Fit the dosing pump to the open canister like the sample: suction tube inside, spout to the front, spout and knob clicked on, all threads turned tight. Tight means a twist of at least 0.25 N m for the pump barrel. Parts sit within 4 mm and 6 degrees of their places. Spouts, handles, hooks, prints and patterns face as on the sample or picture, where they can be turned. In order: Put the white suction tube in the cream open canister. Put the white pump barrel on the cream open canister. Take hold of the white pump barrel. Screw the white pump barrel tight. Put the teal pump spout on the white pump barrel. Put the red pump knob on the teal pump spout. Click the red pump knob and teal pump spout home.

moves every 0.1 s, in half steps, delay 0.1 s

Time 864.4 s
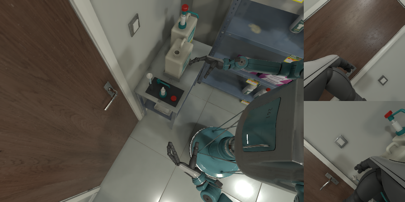C569 R551693374419507442442506582096t515488623i521606624m504606625e673683362 L524681272498493600599512503096t515512623i521394624m504394625e602681179

hold
hold
R500502500 L500502500
R500510500e499512494 L500510500e495506496
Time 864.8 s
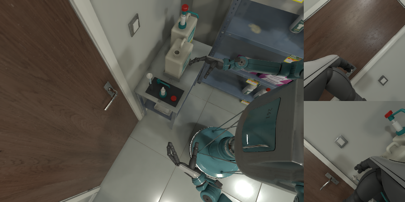C569 R551693373419507442442506582096t515488623i521606624m504606625e673683362 L524681272498493600599512503096t515512623i521394624m504394625e602681179

R500522500e497526490 L500522500e491516492
R500536500e496540489 L498536501e488528491
R500548500e494550481 L498548501e489534492
R500556500e492552477 L500554500e493538495
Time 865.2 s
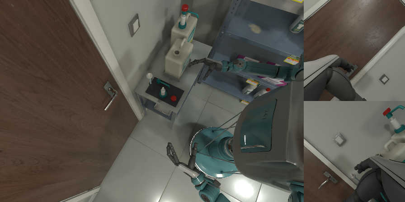C569 R551699373419507442442507582096t515488623i521606624m504606625e673688360 L524687272498493600599512503096t515512623i521394624m504394625e600684177

R500552500e492548482 L500552500e494538497
R500542500e496542493 L500542500e494536494
R500542500e496542493 L500542500e494536494
R500544500e498542492 L500544500e494536494
